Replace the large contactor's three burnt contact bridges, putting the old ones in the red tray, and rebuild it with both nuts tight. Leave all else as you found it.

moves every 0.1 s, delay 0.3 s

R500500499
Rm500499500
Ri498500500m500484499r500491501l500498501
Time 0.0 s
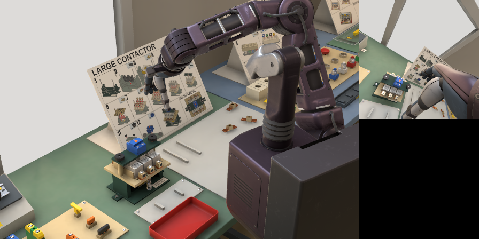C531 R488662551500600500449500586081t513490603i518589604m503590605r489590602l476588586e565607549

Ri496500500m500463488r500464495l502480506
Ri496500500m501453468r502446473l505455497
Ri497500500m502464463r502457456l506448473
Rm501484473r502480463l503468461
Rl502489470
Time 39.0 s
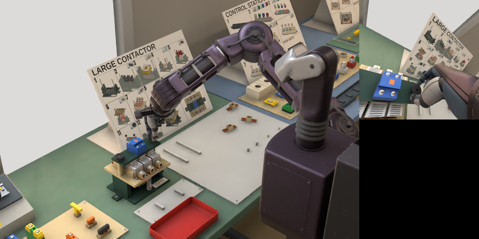C531 R482707577499600499482501598010t512524604i513556605m505536561r491534555l482533549e546635573

Rt503505499i501493499m500500497r500500498
Ri501495499r500500498l500500498
R500499499500494500500m500500497r500500498l500500498
R500500499500476500500r500500498e515493510
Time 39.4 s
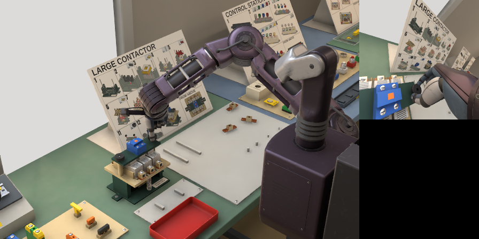C531 R482707577499600500498500600010t512524604i513556605m505536557r491534552l482534547e543635569

R500500499500458500500m500501499r500501498e527496524
R501499499500449500500e535505536
R501499500500447500500
R500500500500448500500
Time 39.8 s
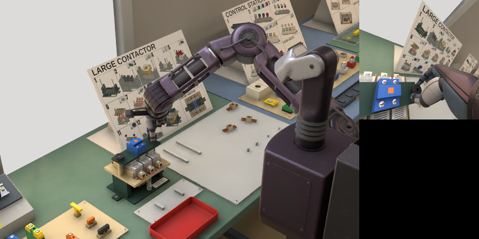C531 R482707577499600500478500598010t513524604i513557605m505536555r492534550l482534545e545634571

R500500499500460500500t499504499i500496499
R500500499500496500500t499501500i500499500e503500502
R499500498500531500500t499499500i500502500e480491482
R498500498500549500500t499496500i500504500
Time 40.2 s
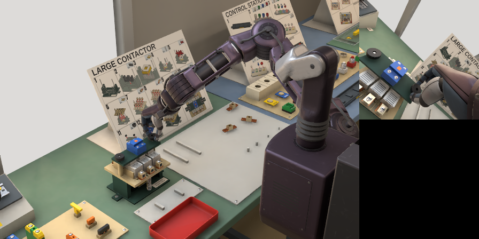C531 R482706577500600500416500555011t514524604i513557605m505537555r492535549l482534545e562639586

R499500499500552500500t500503500i500498500m500499508r500499507l500499505e465496471
R500500500500553500500t500508499i500492499m500499506r500499505l500499504e464496466
R500499499501540500500t500513497i501487497m500500501r500500501l500500501e472494468
R500499499501502500500t501514496i501488497m500500497
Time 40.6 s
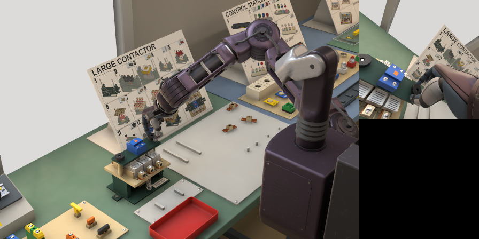C531 R482707577500600499455501589014t513521604i513559605m505537556r492534550l482533545e552636578

R500499499501465500500t503514496i501488497l501501498e523501523
R501499500500445500500t504510498i501491498m500500497r500500498l501501498
R500499500500441500500t502507498i501494498r500500498
R500499499500441500500t501509498m500500498r500500498l500500498
